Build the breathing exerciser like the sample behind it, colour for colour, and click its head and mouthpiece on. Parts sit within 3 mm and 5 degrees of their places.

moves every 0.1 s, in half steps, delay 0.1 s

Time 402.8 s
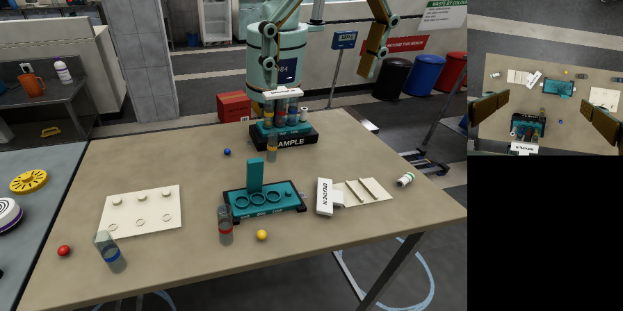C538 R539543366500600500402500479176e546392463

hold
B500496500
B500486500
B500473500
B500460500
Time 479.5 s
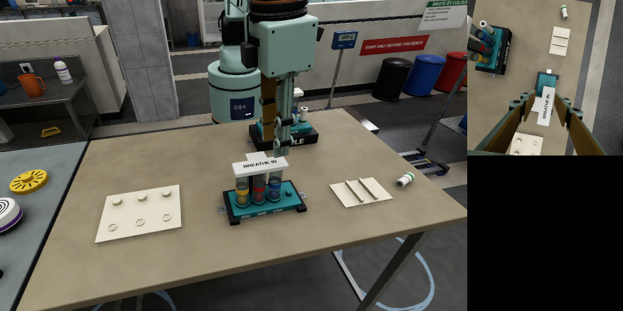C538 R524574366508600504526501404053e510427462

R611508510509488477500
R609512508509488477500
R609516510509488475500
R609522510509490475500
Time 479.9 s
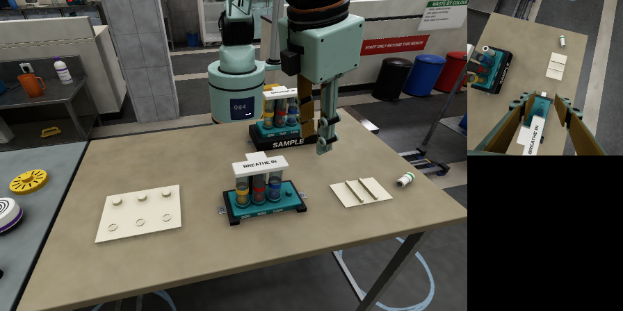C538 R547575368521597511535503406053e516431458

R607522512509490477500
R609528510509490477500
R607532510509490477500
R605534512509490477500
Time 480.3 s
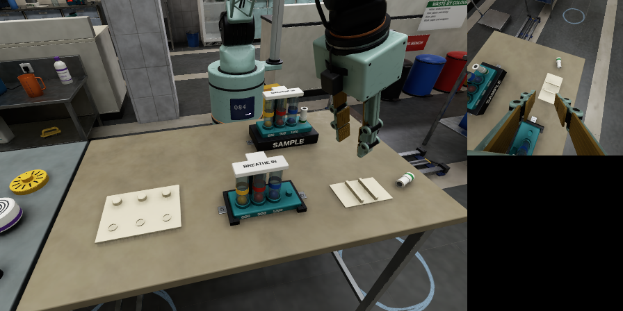C538 R570580370533593520543504410053e524438451

R603538512509490477500
R601542510509492477500
R597548514509492477500
R593554515507492478500
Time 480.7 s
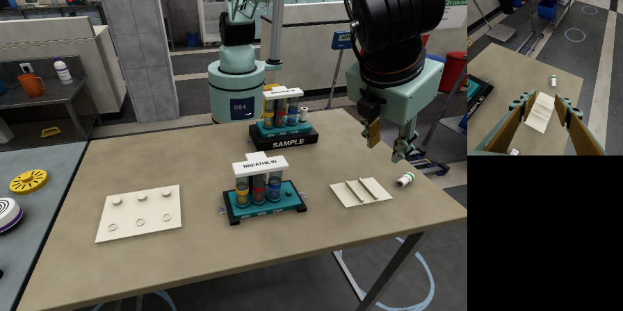C538 R592587373542586529551504414053e532448443

R581560515507492480500
R565560514505494482500
R545550509503498488500
R522538507502500492500
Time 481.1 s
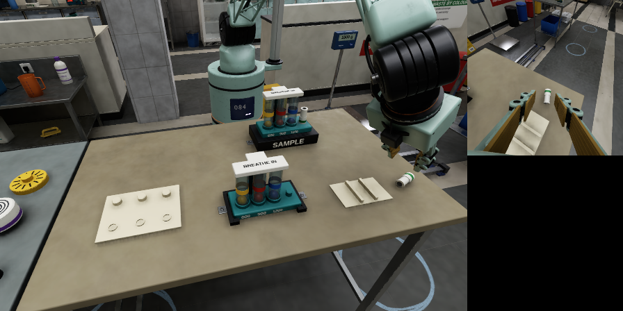C538 R609599376550579536557501418053e540460435

R508520504
hold
hold
hold
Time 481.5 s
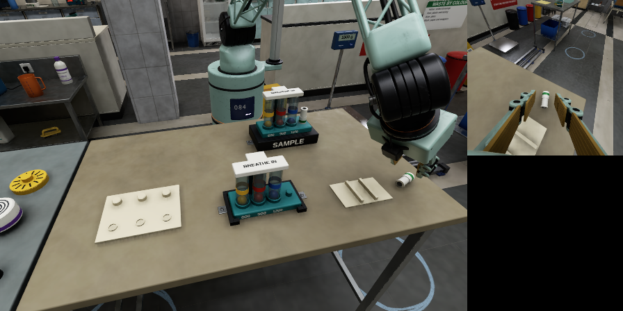C538 R612604377553576537557500418053e541464433

R506520502
R512538505500502500500
R518554507
R518552507
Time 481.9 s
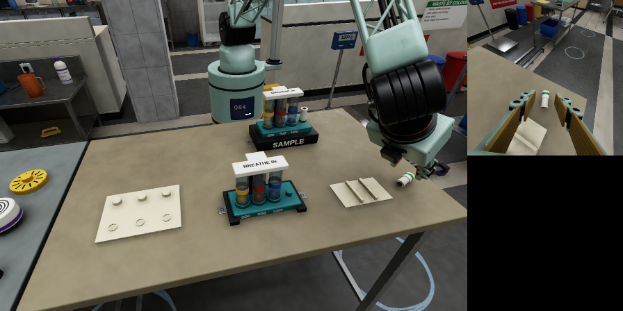C538 R613608377553576537556500417053e542465432

R516546507
R510536507
R504518504
hold
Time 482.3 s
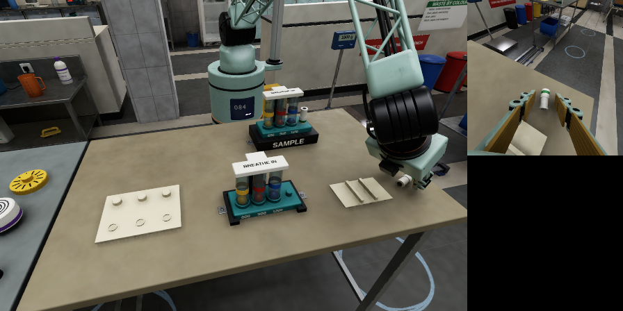C538 R617617379553576537556500417053e545471429

hold
R500498502498500500461
R500500500
hold
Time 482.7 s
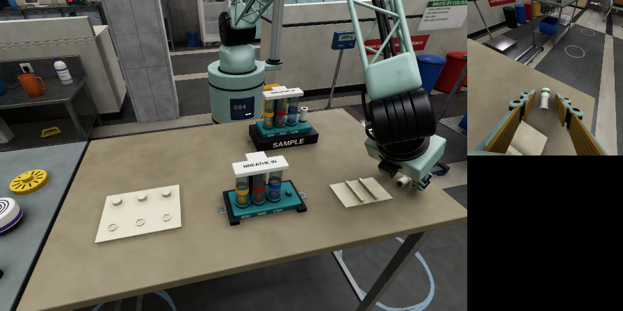C538 R617618379554576536556500417053e546471429

hold
hold
hold
hold
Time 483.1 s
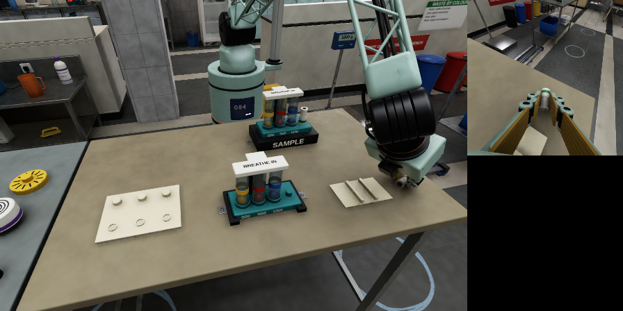C538 R617618379553577536556499417023e546471429

hold
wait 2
R498480500500500502500
R492460500498500504500
R476446497491500515500
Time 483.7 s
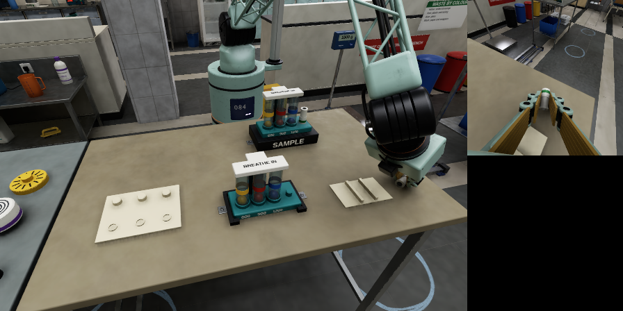C538 R617617379553577536556500417022e545470430

R462448494485500525500
R448452493480500531500
R439462491478498533500
R433470492478498535500
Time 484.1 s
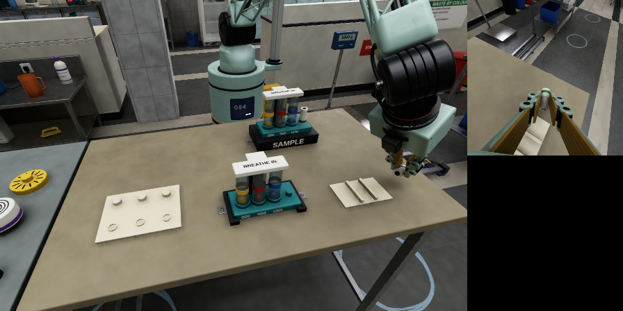C538 R609606378543586528555499417022e544456439

R429478492478498537500
R427480492478500537500
R427482490478500537500
R425486490478498537500
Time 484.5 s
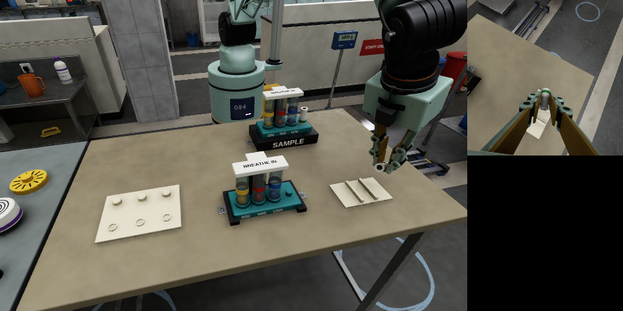C538 R594601376522597513556499417022e544444450

R425490490478498539500
R425492490476500539500
R425494490476500537500
R425496490476500537500
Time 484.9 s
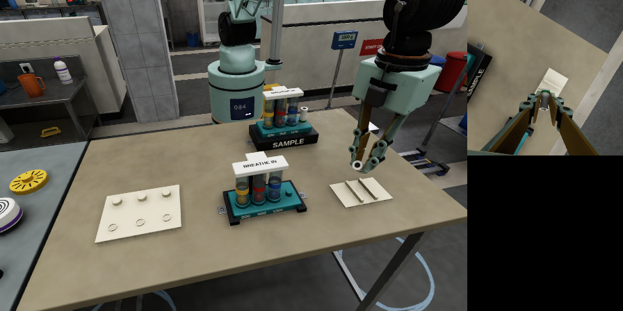C538 R579598374498600498556499417022e546437458

R427498490476500537500
R427500490478500537500
R427500490478500537500
R429504490476500537500
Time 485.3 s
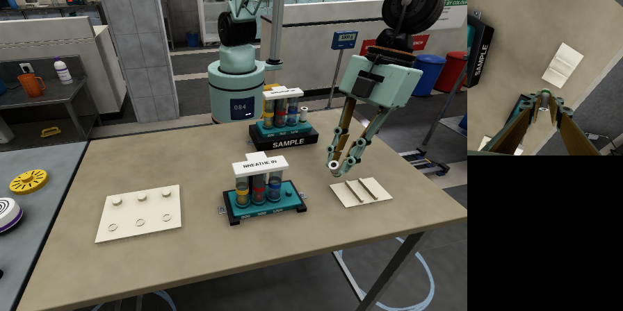C538 R563598372475595482556499417022e548434463

R431506490476500537500
R433510490476500537500
R437514492476500537500
R446518493478500535500
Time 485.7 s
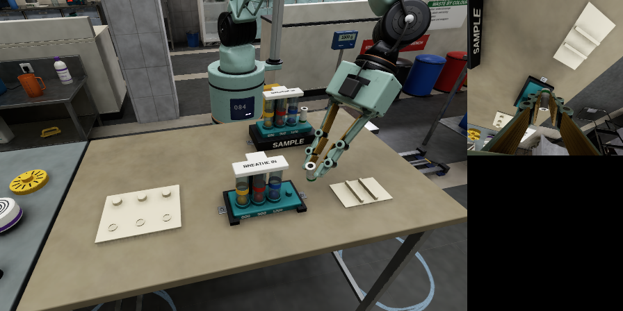C538 R548599370454583468556500417022e553437462

R457518492480500531500
R472520496485500523500
R486518497491500515500
R494512500494500508500
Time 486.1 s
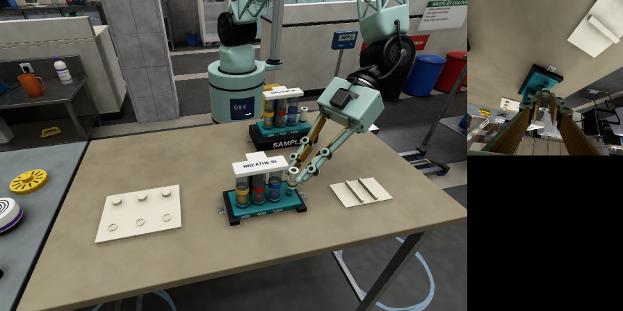C538 R538603369439567458557500418022e560444457

hold
hold
hold
R500506500
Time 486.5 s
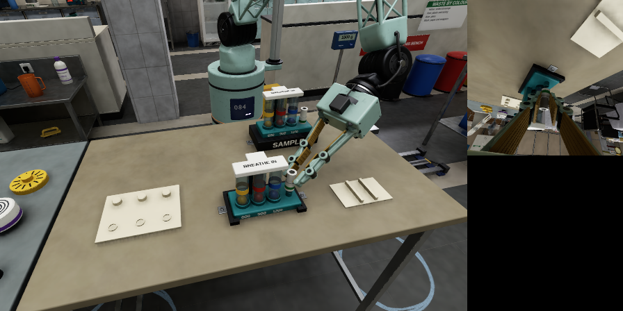C538 R538604369437564456557500418022e563447456

R500510502
R500512502
R500510500
R502508500
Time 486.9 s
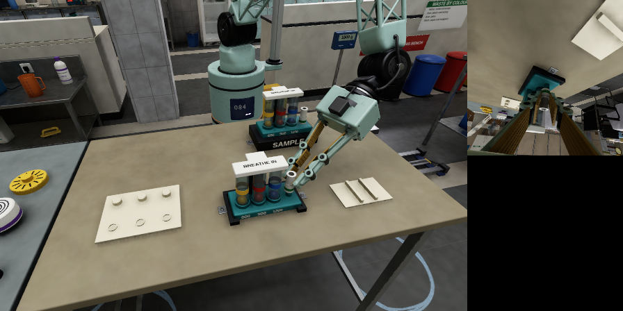C538 R538606369437564456557500418022e563448455

R500508500
R500506500
R500508500
R500510500
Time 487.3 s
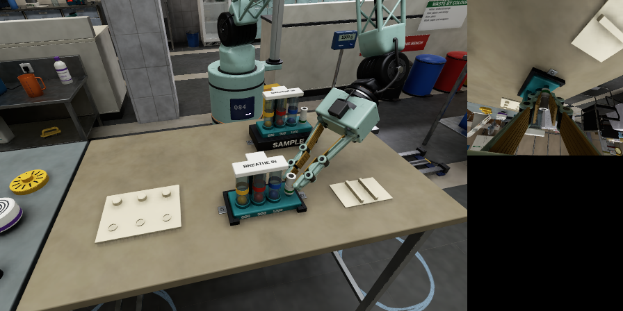C538 R538608369437564456557500418022e564449454

R500512500502500500490
R500516500
R500518500
R498514500
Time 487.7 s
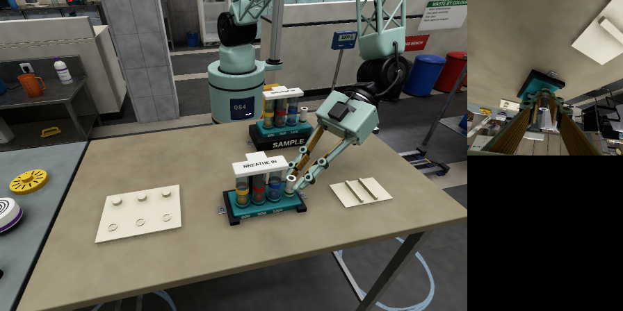C538 R538609369436564456557500418022e564451453

R498514500502500498500
R496516498504502496500
R496520498
R496522498504500496500
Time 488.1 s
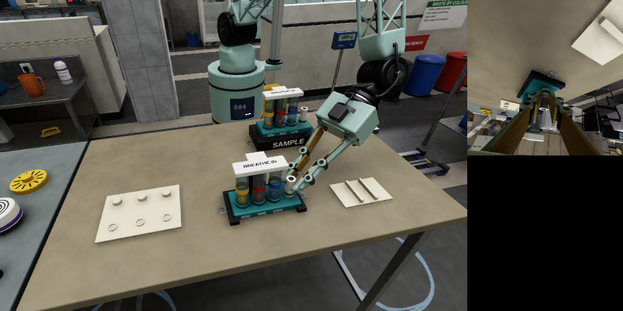C538 R538610369436564457556500417022e565451453

R494524498504498494500
R494520498
R494522498
R494524498504500496500
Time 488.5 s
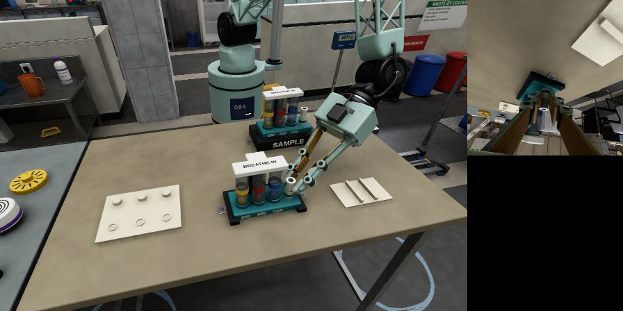C538 R538611369438565457557500417022e564451452

hold
hold
R496518498502500498500
R496512498
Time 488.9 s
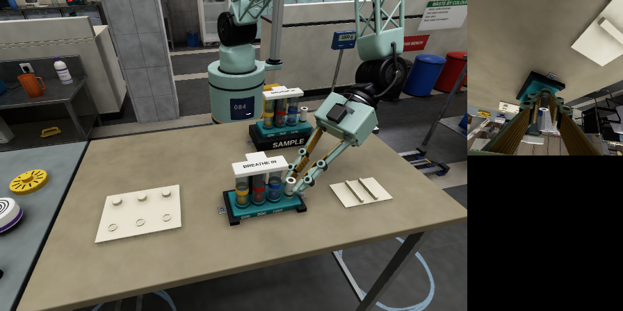C538 R538611369438565457556499417022e564451452

R498506498502500498500
R498502500500500500500
R498498500
R498494500
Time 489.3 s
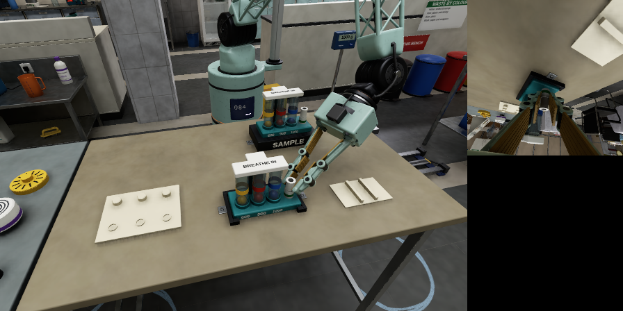C538 R538611369438565457557499418022e564451453

hold
hold
hold
hold
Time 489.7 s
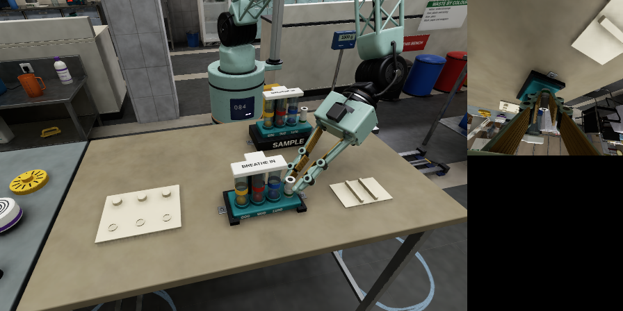C538 R538610369438565457556499417022e563450453

hold
R502502500
R502504500
R500504500
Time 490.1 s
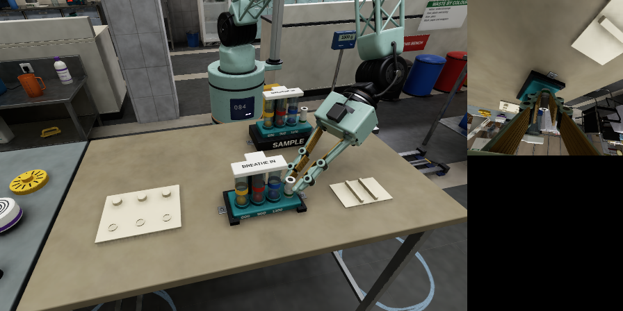C538 R538610369437565457556500417022e564451453

R500502500500500500513
hold
R500502500
hold
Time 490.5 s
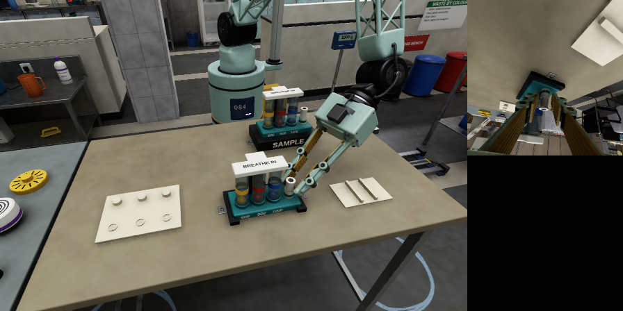C538 R538611368437565457556500417035e564451452

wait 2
R508488506
R517472511500500500540
R527452518500500500540
R531438522500500500540
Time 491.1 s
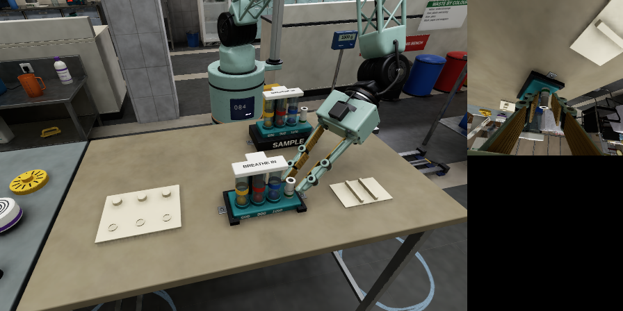C538 R539608370437565457556500417035e564449454

R529422520500500500540
R523416517500502500540
R517422511502502500540
R513430509502500500540
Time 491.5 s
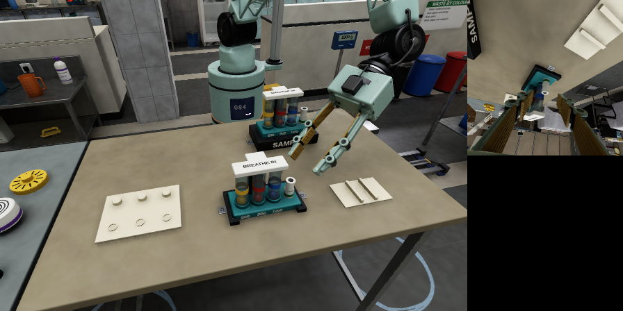C538 R546593374438565456557499418074e563439465

R506448504500500500540
R502466502500502502540
R500486498500502502540
R500496500500502502540
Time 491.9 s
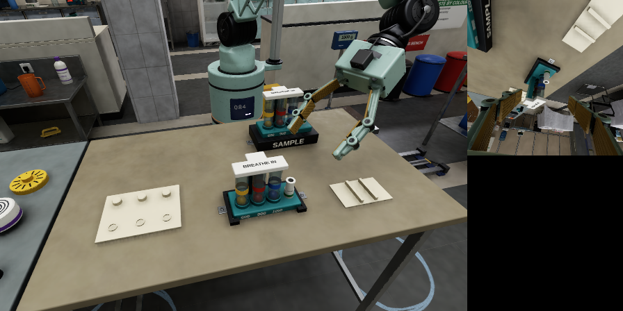C538 R547581375438566457557499418131e560432472

R500500500498500502530
hold
R500500500500500500500
hold
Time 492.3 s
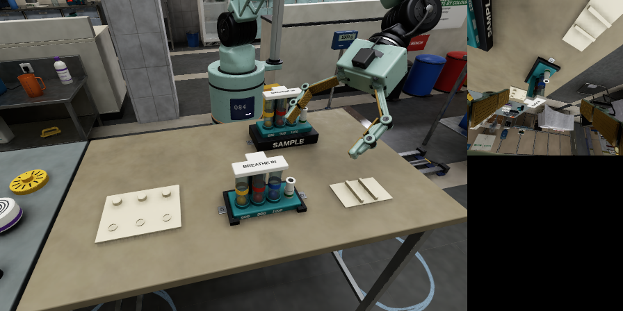C538 R547581375438565457557499418176e561432472

hold
hold
hold
hold
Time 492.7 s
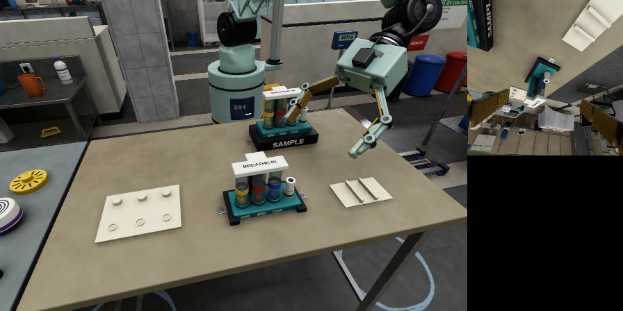C538 R547581375438565457556500417176e560432472

hold
hold
hold
hold
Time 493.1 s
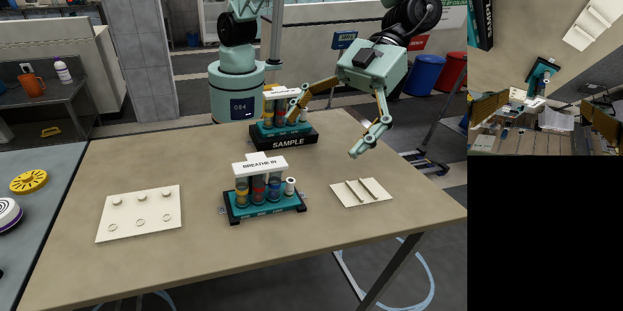C538 R547581375438565457556500417176e560432472

hold
hold
hold
hold
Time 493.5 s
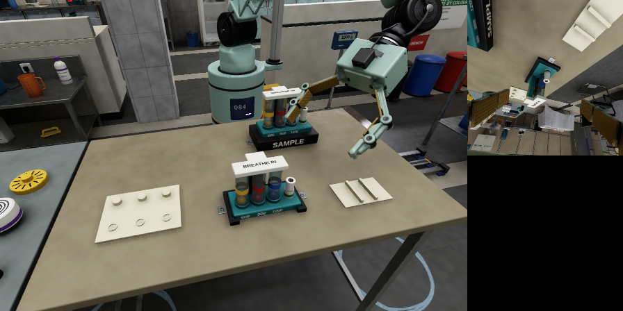C538 R547581375438565457556500417176e560432472

done
